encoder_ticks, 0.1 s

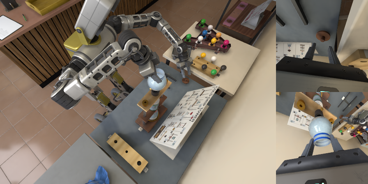R joints 133 35 -92 82 113 -89 21, 484 -123 1217, 43 25 -87, -52 86 -1, 51. L joints 78 52 -95 78 92 -40 -11, 600 271 792, 48 -32 -82, 56 83 0, 41. Torso joints 332. Base. Camera 586 -487 1729, -23 43 -87, 90 44 -2
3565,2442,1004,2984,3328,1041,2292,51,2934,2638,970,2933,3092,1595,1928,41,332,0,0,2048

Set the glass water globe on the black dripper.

3562,2444,1004,2990,3327,1045,2296,41,2933,2638,970,2933,3092,1596,1928,41,332,0,0,2048
